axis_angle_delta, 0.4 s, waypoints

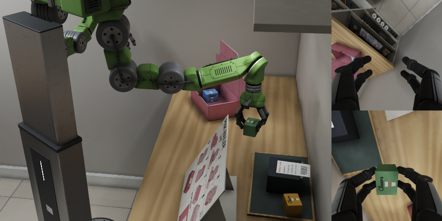R 442 -547 1000, 0 -1 -100, -36 93 -1, 43, tips 18 -29 146, 18 30 146, -18 29 146, -18 -30 146. L 553 294 1088, 30 -36 -88, 30 91 -27, 70, tips 18 43 147, 18 -43 147, -18 -43 147, -18 43 147. Base. Camera -883 -1430 1931, 61 63 -48, 70 -71 -3

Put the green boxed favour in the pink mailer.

right position: 7.9 13.1 -0.2; rotation: 0.04 0.00 1.00 15.5; gripper: 2.8; thumb: 0.0 1.0 -0.3; index: 0.0 -1.6 -0.4; middle: 0.0 -1.5 -0.3; ring: 0.0 1.5 -0.3
left position: 0.0 0.0 0.0; rotation: -0.98 0.18 -0.11 0.1; gripper: 7.0; thumb: 0.0 0.0 -0.1; index: 0.0 0.0 0.0; middle: 0.0 0.0 0.0; ring: 0.0 0.0 -0.1
base: 0.0 0.0 0.0
